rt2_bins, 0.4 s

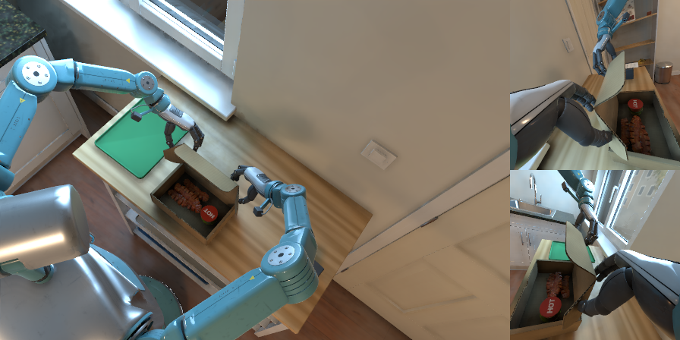R 508 -108 199, -29 32 -90, 55 82 12, 54, tips 15 12 125, 21 82 126, 4 81 125. L 511 108 200, -29 -32 -90, -55 83 -12, 55, tips 15 -12 124, 21 -82 125, 4 -82 125. Base. Camera 88 -298 1318, 41 15 -90, 60 -79 13

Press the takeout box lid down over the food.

0 112 140 123 149 133 92 109 128 128 128 128 128 128 128 128 128 112 116 122 105 132 163 109 128 128 128 128 128 128 128 128 128 128 128 128
